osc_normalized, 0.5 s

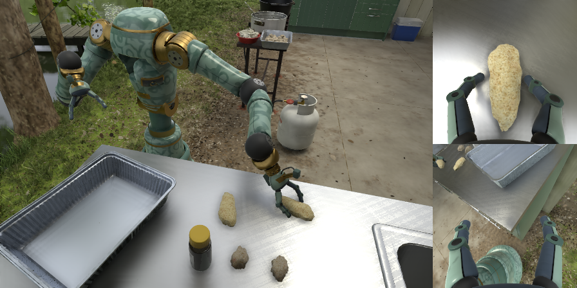R 338 18 1027, 42 68 -60, 76 -62 -17, 83, tips 0 -50 96, 0 49 97. L 311 647 919, 20 69 -70, 96 -28 1, 49, tips 0 30 97, 0 -30 97. Camera 766 658 1436, -70 -35 -62, -45 89 1

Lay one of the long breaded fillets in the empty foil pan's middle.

[-0.003, -0.012, 0.002, 0.000, 0.000, 0.000, -1.00, 0.000, 0.000, 0.000, 0.000, 0.000, 0.000, 0.000, -0.002, -0.020, 0.009, 0.000, -0.001, 0.19, 0.000, -0.004, 0.000, 0.000, -0.004, -0.006]
